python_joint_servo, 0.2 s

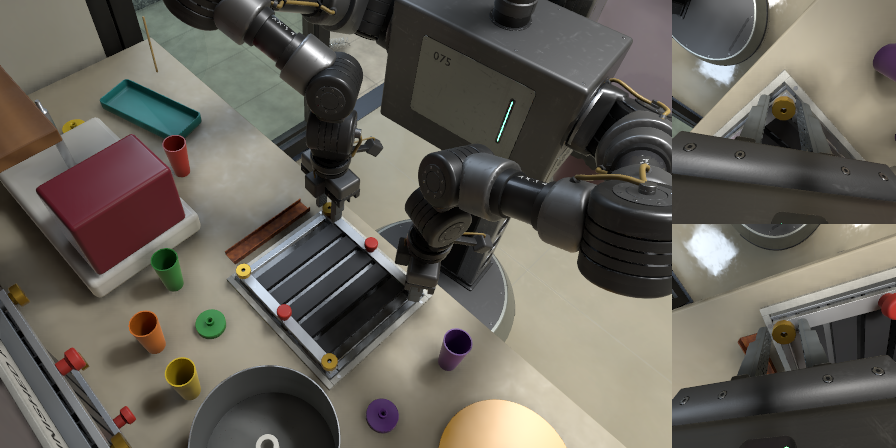R joints 119 14 -111 135 -61 10 -140, 363 -115 44, 0 0 -100, 19 98 0, 34. L joints 117 14 -111 129 -63 12 141, 391 107 45, 0 0 -100, 88 47 0, 34. Torso joints 628. Base. Camera 855 281 886, -46 -35 -82, -64 77 3
right.servo_j([2.075, 0.246, -1.941, 2.364, -1.064, 0.179, -2.448])
right.gripper.move(0.034)
left.servo_j([2.050, 0.245, -1.938, 2.250, -1.096, 0.216, 2.458])
left.gripper.move(0.034)
torso.move(0.628)
base.move(0.000, 0.000, 0.000)

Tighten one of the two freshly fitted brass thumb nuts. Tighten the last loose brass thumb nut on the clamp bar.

right.servo_j([2.065, 0.249, -1.928, 2.365, -1.078, 0.179, -2.708])
right.gripper.move(0.018)
left.servo_j([2.043, 0.249, -1.929, 2.251, -1.104, 0.215, 2.719])
left.gripper.move(0.018)
